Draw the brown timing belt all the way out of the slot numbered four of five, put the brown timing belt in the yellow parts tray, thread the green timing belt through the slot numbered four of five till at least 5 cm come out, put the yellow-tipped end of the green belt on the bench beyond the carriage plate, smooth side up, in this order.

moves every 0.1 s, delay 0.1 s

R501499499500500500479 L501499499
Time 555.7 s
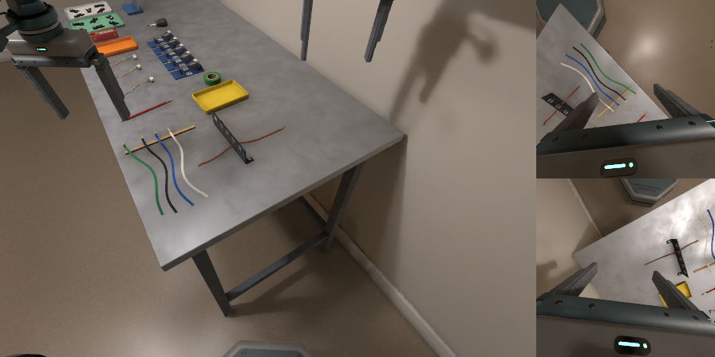C552 R542580398500600500400500505128e597523333 L409601376500600500400500505128e359546308

R502499497 L505500500500501500500
R505499494500500500469 L510501501500503500500
R509499488 L522504504500507500500
R515499482500500500479 L534507507500511500488
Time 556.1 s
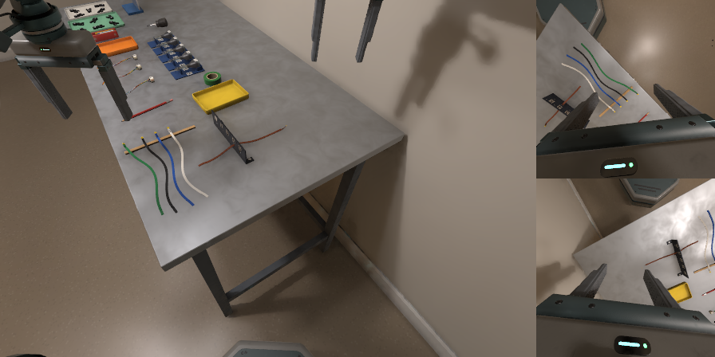C552 R542580397500600500400500505086e598523333 L411601377500600500400500507128e360546309

R519499476 L546510510500515500500
R523500472500500500480 L553512512500518500460
R524499470 L558514512501519500500e534505535
R524499469500500501496 L559515512501520500460e537504535
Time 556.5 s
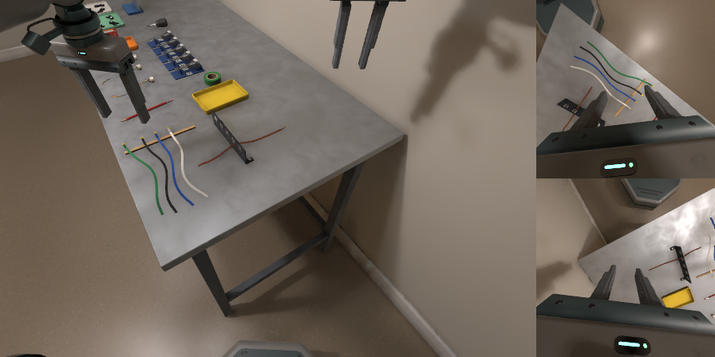C552 R549580389501600500400500505045e606523329 L426605380500600499403500525080e367547317

R523499469 L560514513501520500464e539504534
R521499471 L560514513500520500481e544506535
R518499476499500500500 L560514513500520500500e545506533
R513499482 L559515513500520500500
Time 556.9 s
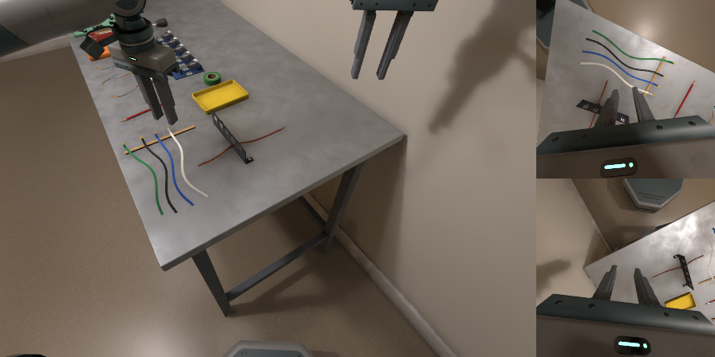C552 R556580379500600501400500505041e618523323 L446610385500600499412500547032e379548328

R508499489 L558514514501520500500
L559515514501520500500
L559514513501520499500
L559515513501520499500
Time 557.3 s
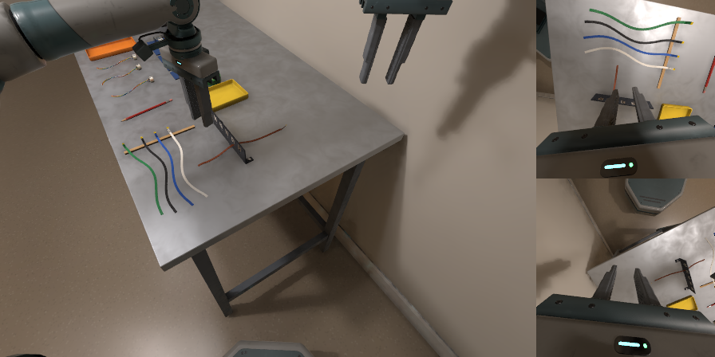C552 R558579376500600500400500505041e622523320 L466616390499600499426500567032e396550338

L554516512501518499500e551510520
L548519510501517500500e547509516
L536523506501513500500
L523527503501509500500
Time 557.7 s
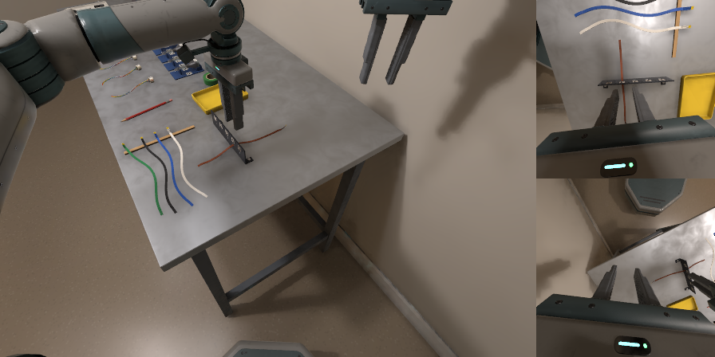C552 R558580376500600500400500505041e622523320 L484622393499600499442500581032e412554345

L510525500
L502521499
L499513498500501499500
hold
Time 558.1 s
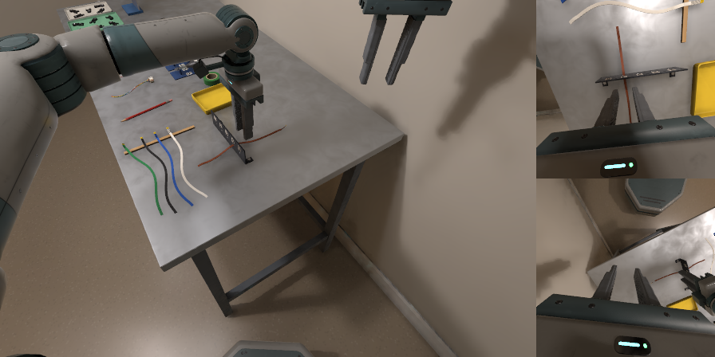C552 R558580376500600500400500505041e622523320 L488631394500600500447500585032e418559346

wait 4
R499498498 L499499498
hold
L499498498
hold
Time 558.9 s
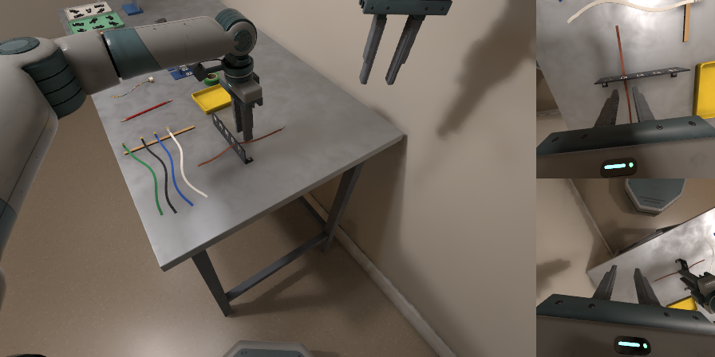C552 R555578372500600500400500504041e619521317 L485630389500600500446500584032e414558340

hold
hold
L499504499500500500496
L499509499
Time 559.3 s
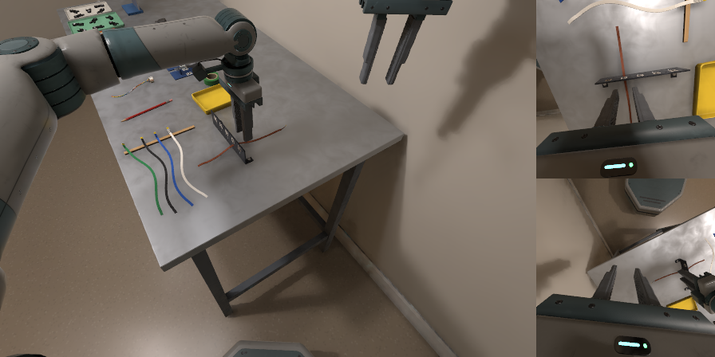C552 R555578372500600500400500504041e619521317 L485630389500600500446500584032e414558340

L499517500500500500496
L500522500
L500521500501500500496
L500516500
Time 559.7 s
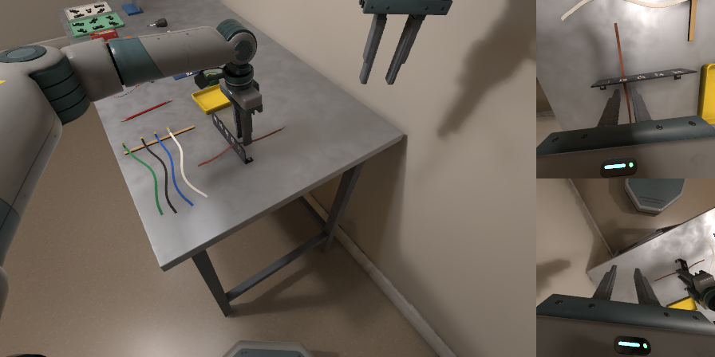C552 R555578372500600500400500504041e619521317 L484636389500600499446500584021e415561340

L500509499501500500497
hold
hold
L499499499
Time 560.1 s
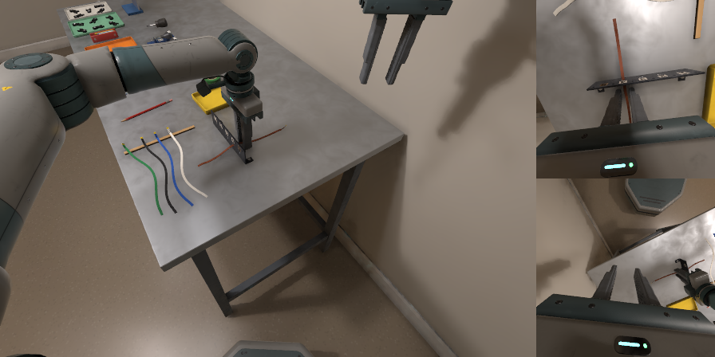C552 R555578372500600500400500504041e619521317 L485640389500600500446500584018e415564340

L499499499500500500496
hold
R499499498 L499499499500500500496
hold
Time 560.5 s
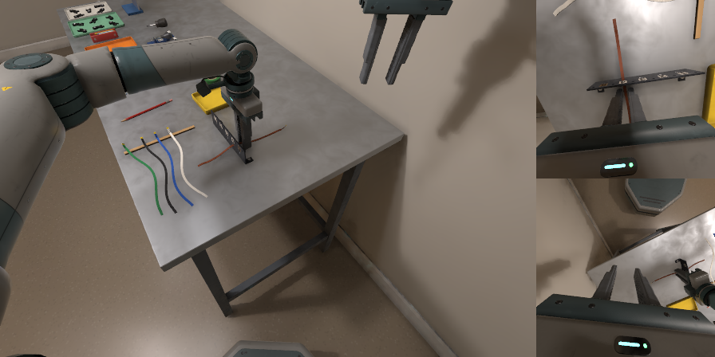C552 R555578372500600500400500504041e619521317 L484640389500600500446500584010e415564340

L500499499500500500497
hold
L500499499500500500497
hold
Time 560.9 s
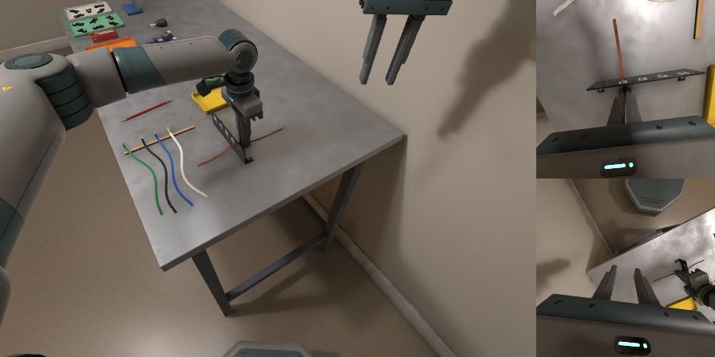C552 R555578371500600500400500504041e619521317 L484640389500600500446500584000e415564340

L501498500
L505497503
L512496507
R500499499 L520496512
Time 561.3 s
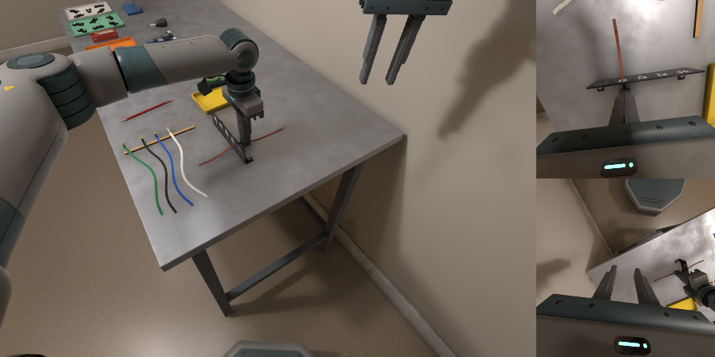C552 R555578371500600500400500504041e619521317 L485639390500600500446500584000e416564340

L527496516e537497507
L531497519
L531498519
L527499516
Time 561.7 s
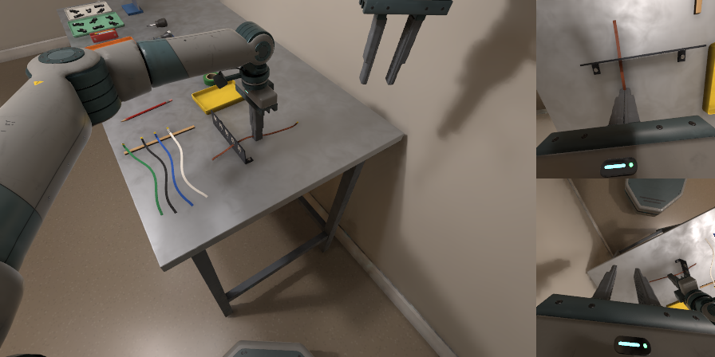C552 R555578371500600500400500504041e619521317 L495638396500600500446500584000e426563342

L521499513
L515499509
L511499507
L510499506
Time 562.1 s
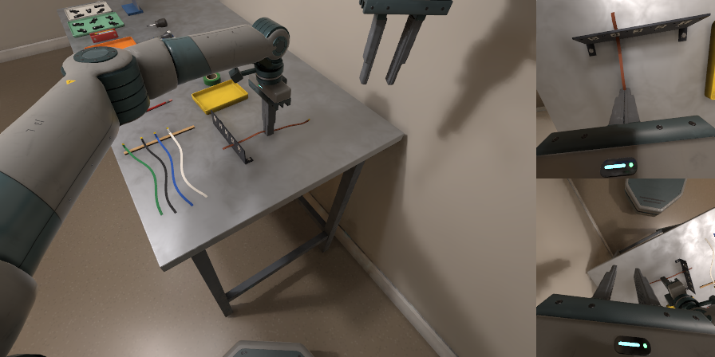C552 R555578371500600500400500504041e619521317 L502638400500600500446500584000e438563343

L510499506
L511499506
L510499506
L509498505
